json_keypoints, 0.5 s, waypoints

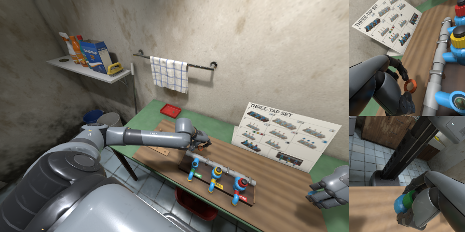R 454 -363 211, 2 1 -100, -77 64 -1, 36, tips 17 20 123, 26 73 125, 6 72 124, -14 43 56. L 502 84 115, 0 0 -100, -74 67 0, 12, tips 17 -27 107, 26 -67 108, 6 -44 67, -13 -42 60. Base. Camera 123 39 702, 63 35 -70, 48 -88 0
{"right": {"points": [451.1, -363.2, 330.6, 475.2, -380.3, 211.0, 432.2, -344.8, 210.2], "thumb": [16.7, 20.5, 123.2], "index": [25.9, 73.4, 125.0], "middle": [5.6, 72.2, 124.3], "ring": [-13.6, 43.3, 56.0]}, "left": {"points": [502.0, 84.2, 235.3, 489.9, 94.7, 115.3, 513.5, 73.1, 115.3], "thumb": [17.1, -26.7, 107.1], "index": [25.8, -66.6, 108.4], "middle": [5.6, -43.7, 67.2], "ring": [-13.4, -41.5, 59.8]}, "base": [0.0, 0.0, 0.000]}

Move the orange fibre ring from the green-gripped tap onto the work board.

{"right": {"points": [450.6, -363.2, 331.2, 469.1, -375.6, 211.5, 437.5, -349.5, 210.9], "thumb": [19.1, 39.4, 118.5], "index": [24.9, 62.4, 122.5], "middle": [5.6, 64.2, 122.1], "ring": [-13.4, 42.8, 56.3]}, "left": {"points": [580.3, 92.6, 181.3, 570.2, 101.6, 61.2, 590.9, 82.8, 61.4], "thumb": [17.4, -29.3, 106.1], "index": [25.8, -64.4, 107.4], "middle": [5.6, -43.7, 67.6], "ring": [-13.2, -41.5, 59.8]}}
